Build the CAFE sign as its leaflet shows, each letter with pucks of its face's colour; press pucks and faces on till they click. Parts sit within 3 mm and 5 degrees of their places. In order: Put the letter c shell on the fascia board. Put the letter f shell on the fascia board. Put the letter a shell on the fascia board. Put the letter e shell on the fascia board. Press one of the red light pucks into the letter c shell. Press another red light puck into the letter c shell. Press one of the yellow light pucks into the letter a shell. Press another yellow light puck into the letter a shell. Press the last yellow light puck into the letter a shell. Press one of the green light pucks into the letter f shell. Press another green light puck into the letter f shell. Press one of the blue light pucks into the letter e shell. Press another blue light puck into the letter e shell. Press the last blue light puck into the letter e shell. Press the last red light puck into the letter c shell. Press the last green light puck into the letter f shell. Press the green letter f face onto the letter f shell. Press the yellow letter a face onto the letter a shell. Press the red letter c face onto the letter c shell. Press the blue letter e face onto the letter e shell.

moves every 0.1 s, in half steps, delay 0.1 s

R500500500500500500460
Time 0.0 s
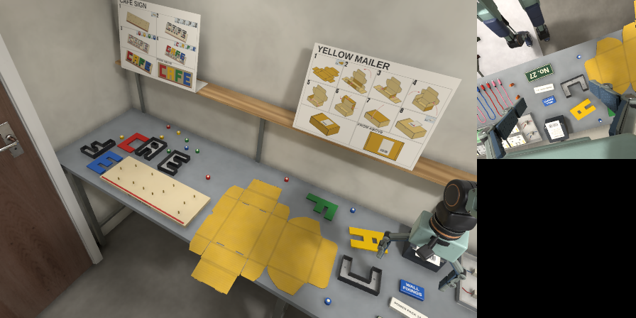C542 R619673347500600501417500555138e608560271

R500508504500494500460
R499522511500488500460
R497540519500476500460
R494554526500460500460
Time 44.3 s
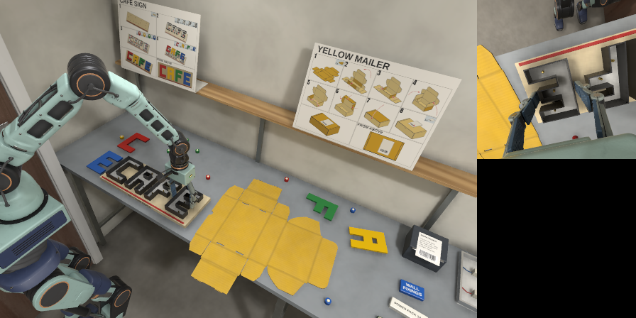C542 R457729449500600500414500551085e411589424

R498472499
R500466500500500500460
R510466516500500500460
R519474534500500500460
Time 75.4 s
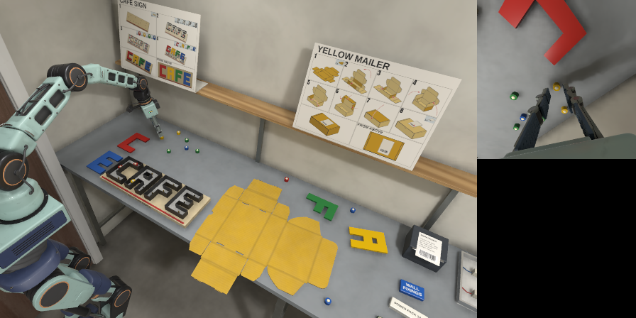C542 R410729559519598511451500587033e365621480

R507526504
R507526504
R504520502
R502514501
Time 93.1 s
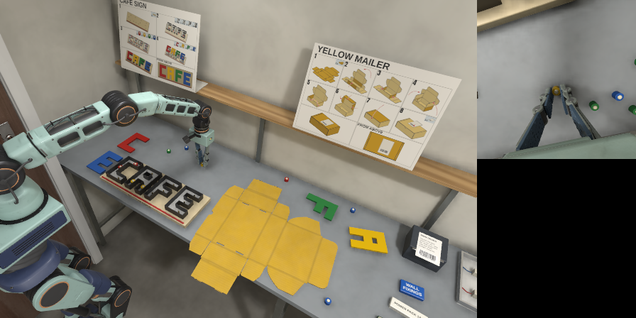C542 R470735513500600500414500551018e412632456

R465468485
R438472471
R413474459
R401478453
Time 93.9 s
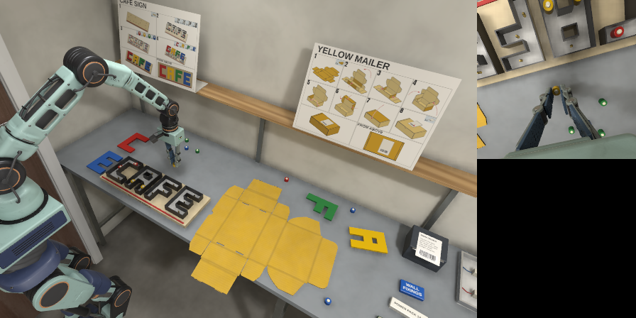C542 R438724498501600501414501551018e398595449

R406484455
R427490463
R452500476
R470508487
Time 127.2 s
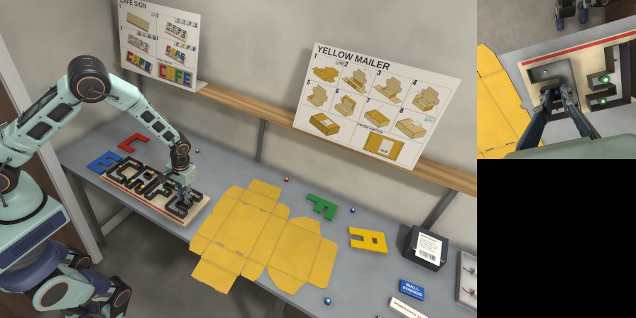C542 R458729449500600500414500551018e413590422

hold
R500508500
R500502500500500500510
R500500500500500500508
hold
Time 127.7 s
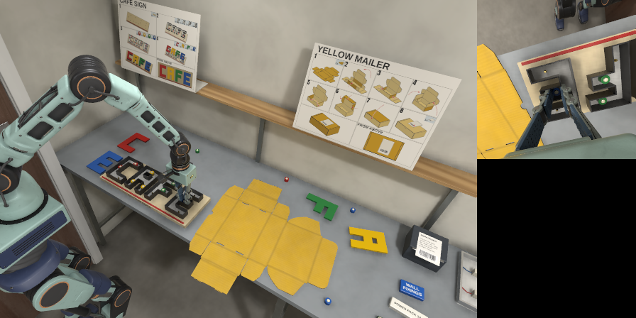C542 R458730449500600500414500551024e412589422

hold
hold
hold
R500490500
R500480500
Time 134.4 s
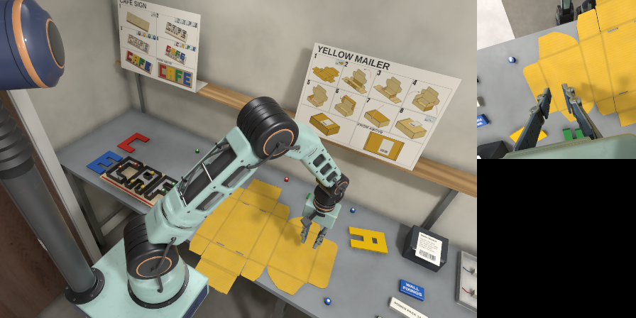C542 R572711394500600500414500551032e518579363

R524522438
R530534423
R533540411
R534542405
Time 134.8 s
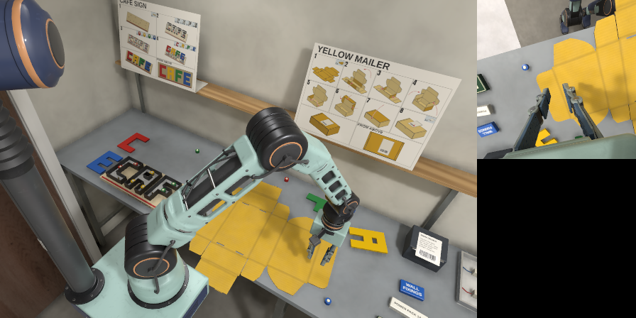C542 R578717379500600500414500551033e522581357

R532540409
R527536420500500500500
R522532437
R515528461
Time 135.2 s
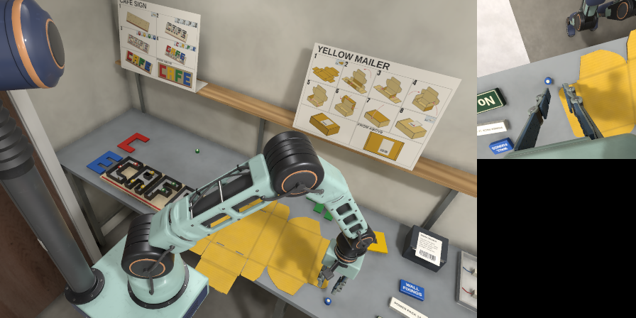C542 R584725361500600500414500551033e529587348

R507522481
R502512492
R501504498
hold
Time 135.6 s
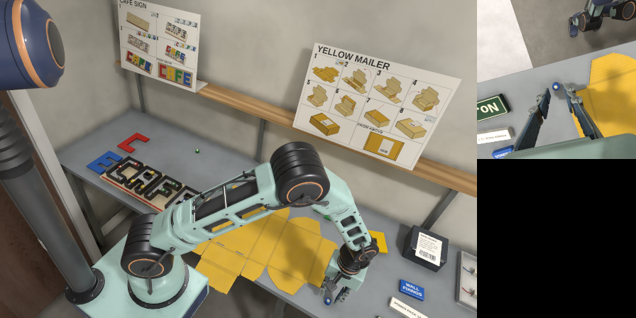C542 R586729356500600500414500551033e532590345

hold
R501510498
R499518497
R499524497
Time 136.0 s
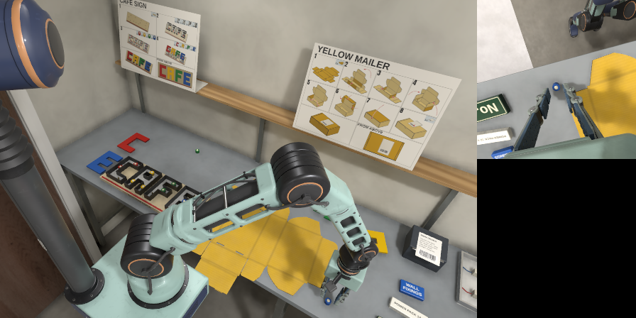C542 R586730356500600500414500551033e533591345

R501524498
R500520500
R500514500
R500506500
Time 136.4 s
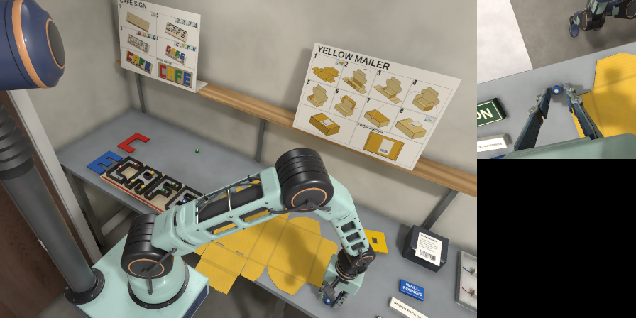C542 R586735356500600500414500551033e535594345

R500504500
hold
hold
R500500500500500500476
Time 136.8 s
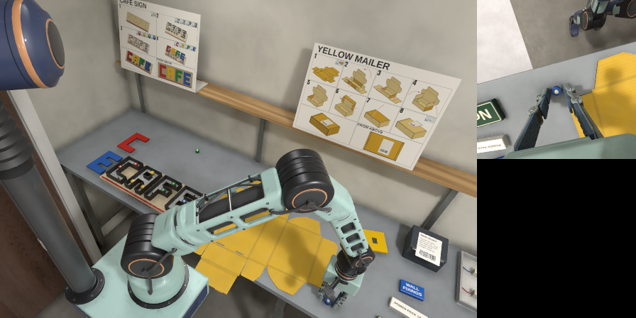C542 R586736356500600500414500551033e535595345

hold
hold
hold
hold
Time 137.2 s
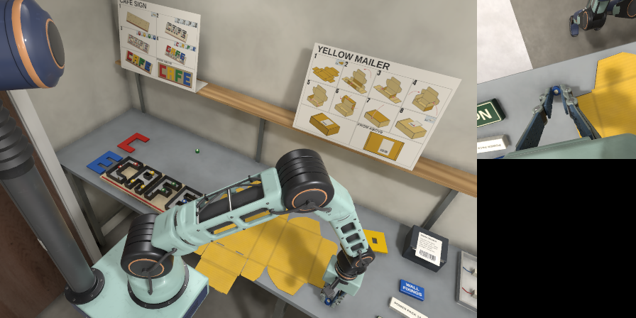C542 R586736356500600500414500551019e535595345

hold
hold
hold
R495484502
R485472508
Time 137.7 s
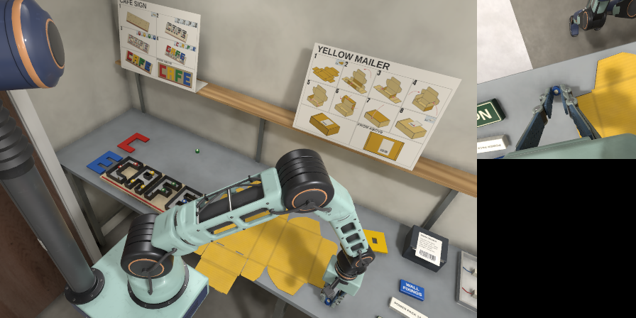C542 R586736356500600500414500551019e535595345

R462472523
R437482540
R416488552
R402490558
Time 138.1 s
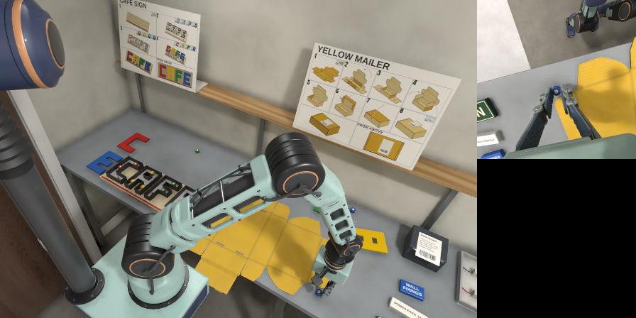C542 R576730362501600500414500551019e530588348

R396490560
R394492563499500502500
R397492563
R398492561
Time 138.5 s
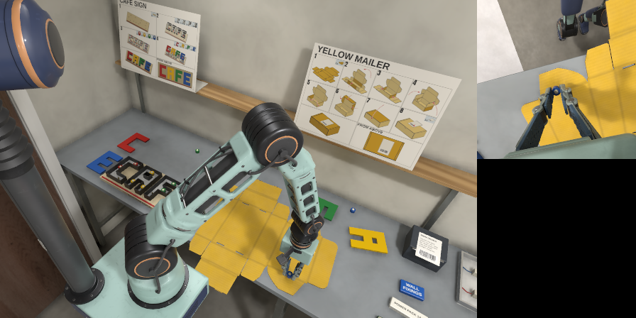C542 R553729376501600500414501551018e520580359

R398490561
R397492563
R397492563
R397492563
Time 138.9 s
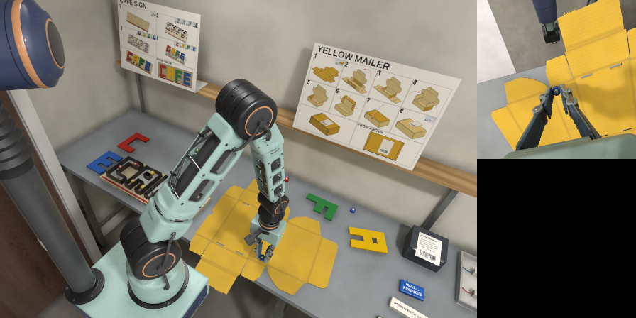C542 R530727389501600499414501551018e508574371

R395490562
R395492562
R395492562
R397492563
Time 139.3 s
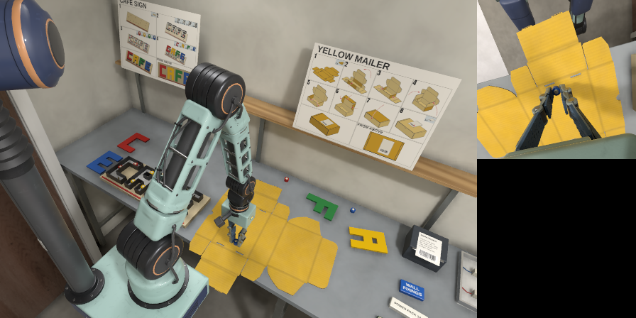C542 R508725403501600500414501551018e493571381

R397492563
R400492562
R399490563
R397490563500500500500
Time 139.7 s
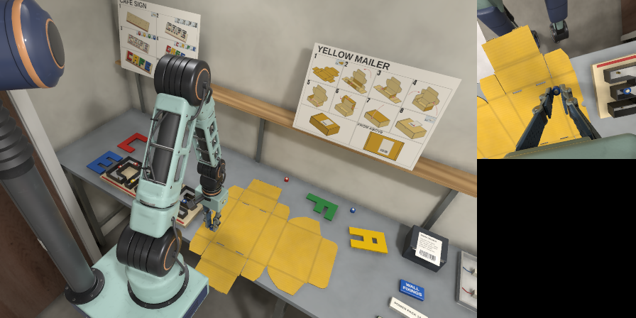C542 R485723416500600499414500551018e476570389

R397492563
R400492562
R411494554
R428498542
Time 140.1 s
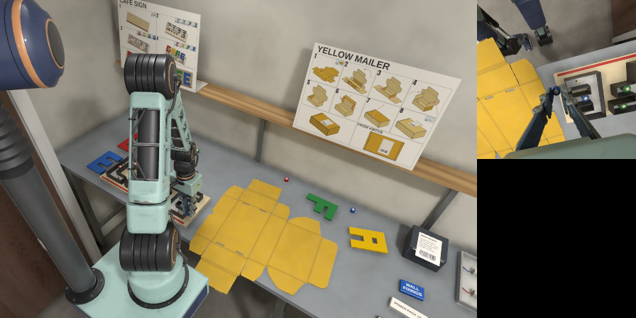C542 R463721430501600499414501551018e460571393

R450504529
R473510518
R489508508
hold
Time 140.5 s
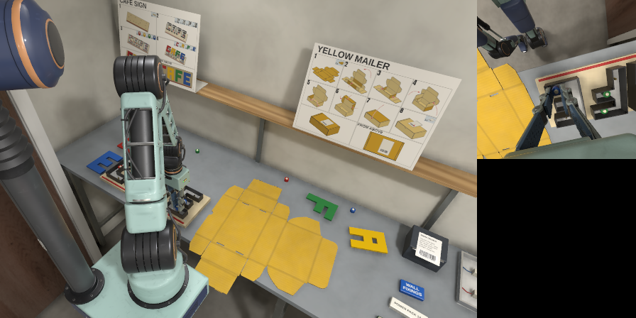C542 R453722435500600499414501551018e453574396

R500500500
hold
hold
R501504503
R502510505
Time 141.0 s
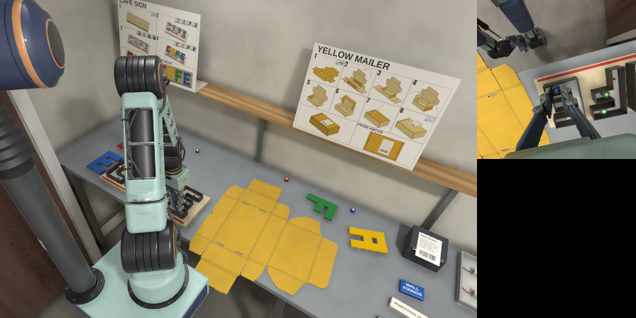C542 R453722435500600499414500551018e453574396

R502512505
R501510503
R500510500
R500512500
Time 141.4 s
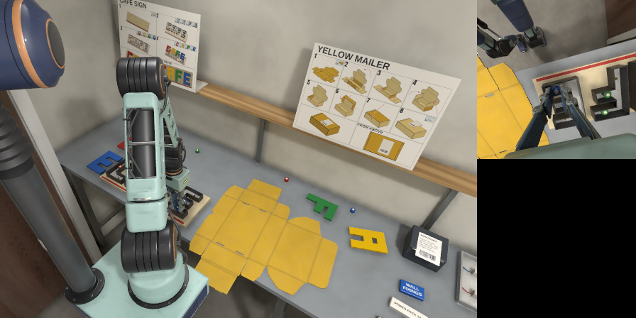C542 R453724436500600499414500551018e453576398

R500514500
R502512501
R502514501
R500518500
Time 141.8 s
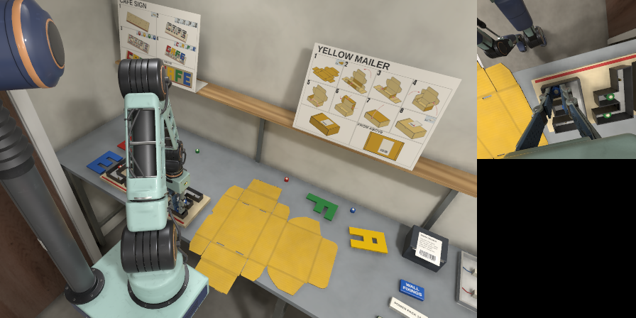C542 R453727436500600499414500551018e453577400

R500522500
R500522500502500501500
R500518500
hold
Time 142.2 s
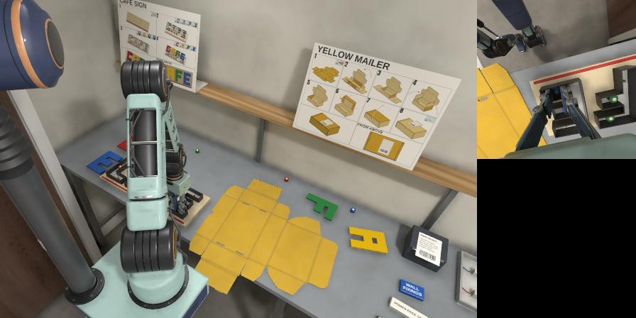C542 R453730436500600500414500551018e453579403

hold
R500508500
R500502500501500498510
R500500500501500498508
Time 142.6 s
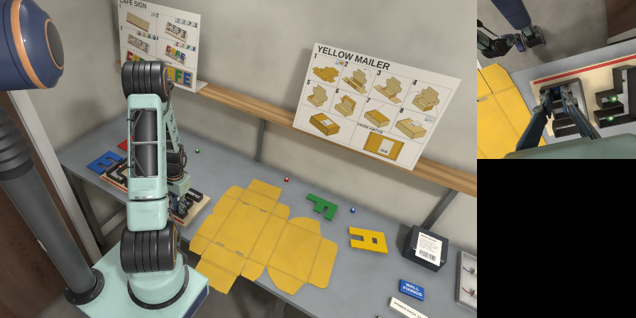C542 R453730436499600500414499551018e454579402

hold
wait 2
R500500500
hold
hold
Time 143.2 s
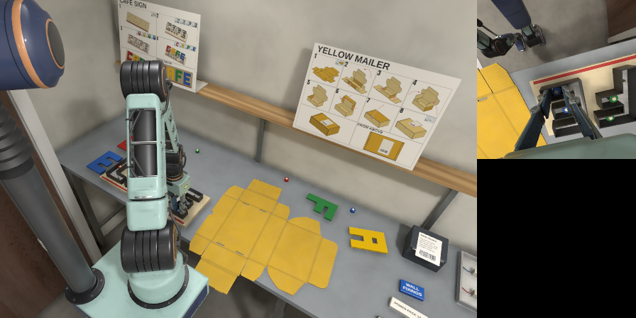C542 R453730436500600500414500551027e453579402

R500490500
R500480500
R500470500
R504466500498500499506
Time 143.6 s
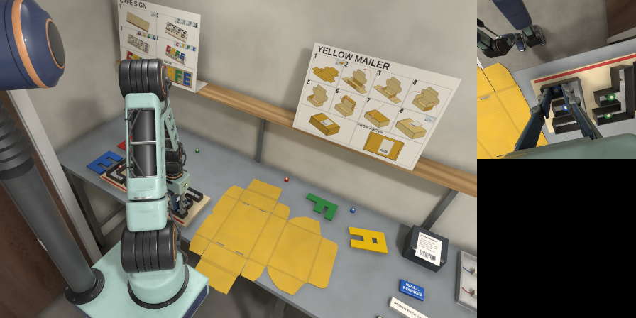C542 R453727436500600500414500551027e453578401

R526474502
R554488504
R585498504
R605500505
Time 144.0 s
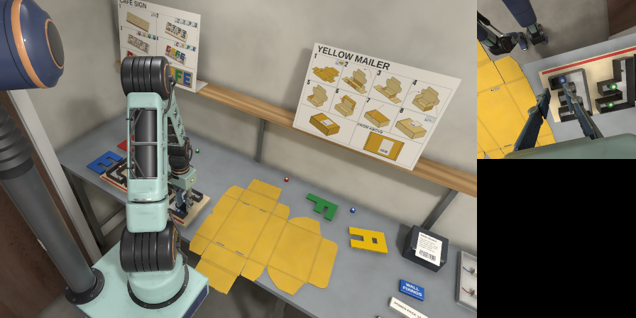C542 R462723437500600500414501551033e456575397

R615502506
R620504506
R617502507500500500500
R620502506
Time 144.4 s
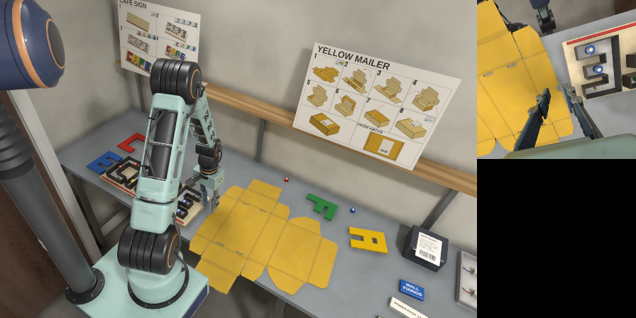C542 R487723438500600500414500551033e471576398

R620502506
R622502507
R620502506
R620504506
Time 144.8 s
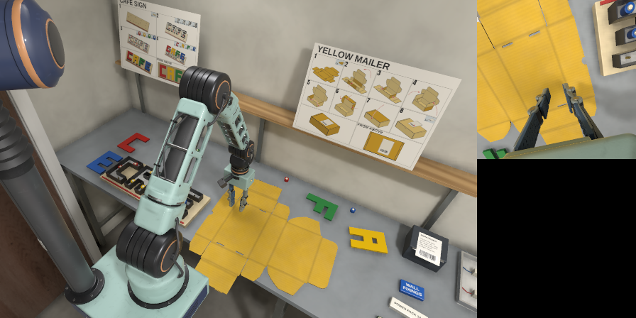C542 R514723440500600499414500551033e487580398

R619502508
R619502508
R622502507
R620504506
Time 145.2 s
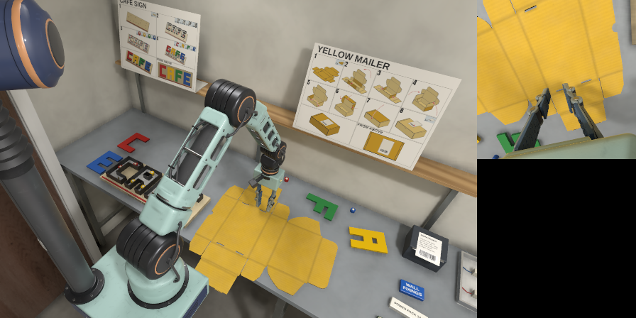C542 R540724442500600499414500551033e501587397

R622502507
R622502507
R622502507503500499500
R620504506506500496500
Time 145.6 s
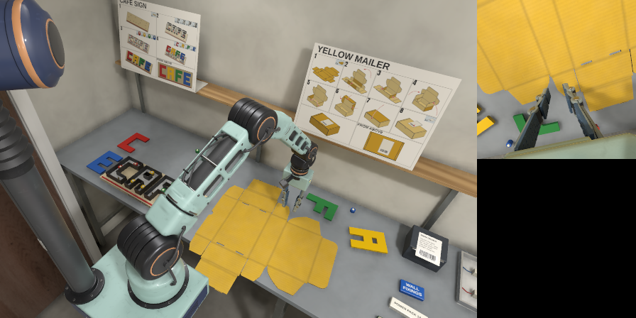C542 R566724443500600499414500551033e514598396

R621504505517500488500
R617504503530500481500
R615504502538500477500
R618504501545500473500
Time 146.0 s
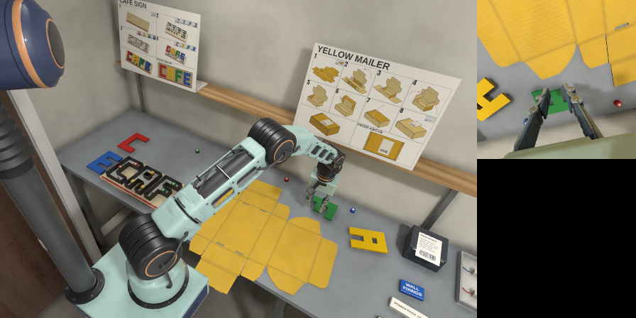C542 R592725444508599514414500551033e526609391

R617506503547500472500
R613504503545502473500
R599504503536502478500
R580504504526500484500
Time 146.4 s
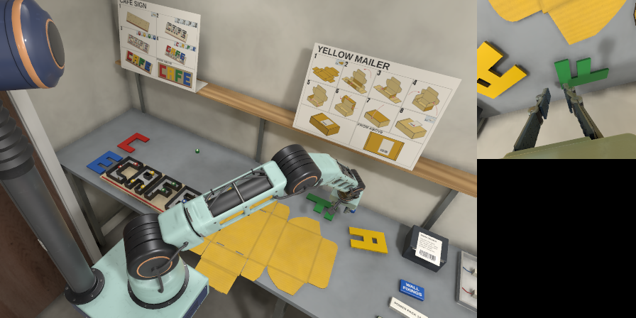C542 R617726444525587543414500551033e539615373

R556508508517500488500
R532512512510500494500
R513508511
hold
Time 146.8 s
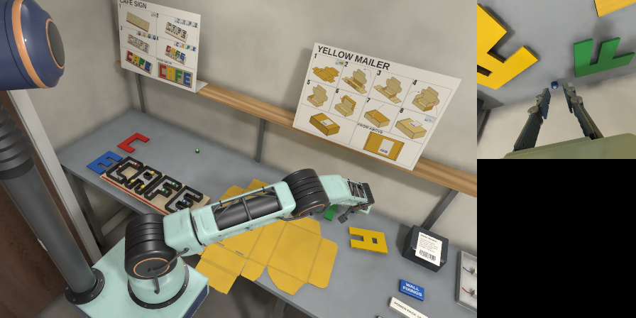C542 R627728445530580551414500551033e545626366

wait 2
R499500502
hold
R499500502
R499500502
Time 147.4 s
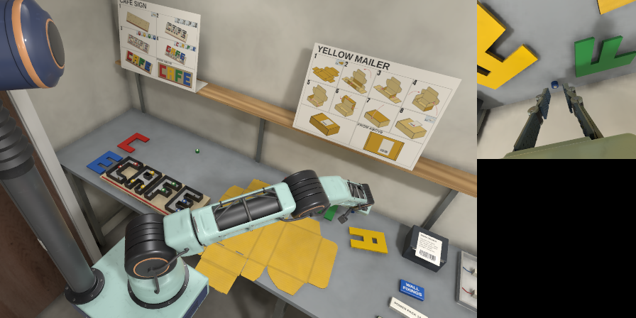C542 R628728445531580552414500551033e545626366

R499500502
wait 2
R506508505
R514518512
R515526514
